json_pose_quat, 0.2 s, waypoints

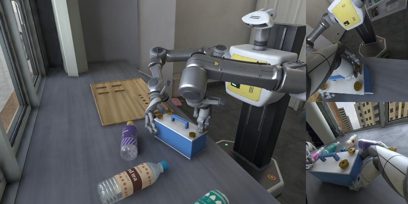R 673 62 40, -17 80 -58, 98 21 0, 85, tips 10 0 134, 26 105 137, 8 98 136, -11 46 60. L 609 223 107, -1 1 -100, 83 56 0, 11, tips 16 -36 133, 27 -64 135, 2 -63 134, -11 -47 60. Base. Camera 1076 702 521, -43 -79 -43, -88 48 0
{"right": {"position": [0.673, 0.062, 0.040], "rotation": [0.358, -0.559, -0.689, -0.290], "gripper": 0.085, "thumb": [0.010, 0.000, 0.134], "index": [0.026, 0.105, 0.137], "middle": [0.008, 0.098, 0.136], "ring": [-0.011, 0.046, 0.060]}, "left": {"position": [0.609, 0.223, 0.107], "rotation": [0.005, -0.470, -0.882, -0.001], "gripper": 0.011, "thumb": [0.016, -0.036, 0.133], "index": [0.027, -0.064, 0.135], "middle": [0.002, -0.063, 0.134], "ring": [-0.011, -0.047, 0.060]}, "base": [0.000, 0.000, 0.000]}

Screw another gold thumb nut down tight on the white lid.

{"right": {"rotation": [0.357, -0.560, -0.689, -0.292], "gripper": 0.070, "thumb": [0.004, 0.033, 0.132], "index": [0.027, 0.100, 0.138], "middle": [0.007, 0.078, 0.133]}, "left": {"position": [0.608, 0.221, 0.108], "rotation": [0.005, -0.475, -0.880, -0.001], "gripper": 0.000, "thumb": [0.016, -0.035, 0.133], "index": [0.027, -0.065, 0.135], "middle": [0.001, -0.063, 0.134]}}
